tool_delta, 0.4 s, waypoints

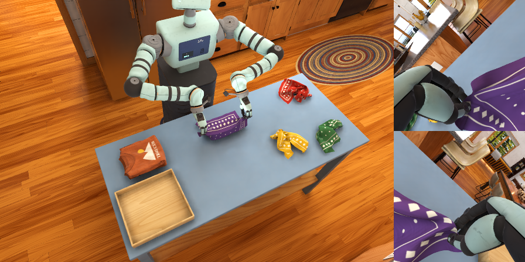R 61 1115 764, 3 100 -8, 28 -8 -96, 0, tips 14 36 102, 18 48 104, 3 48 104. L 289 1114 870, 5 100 -6, -54 8 83, 0, tips 14 -36 103, 17 -49 104, 4 -48 104. Base. Camera 2098, 2 82 57, 100 -3 0

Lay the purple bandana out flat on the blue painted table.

R515596589494500500500t501509496i500492497m500497499 L516404590506501501500t501490496i500508497m500503499 B500500500
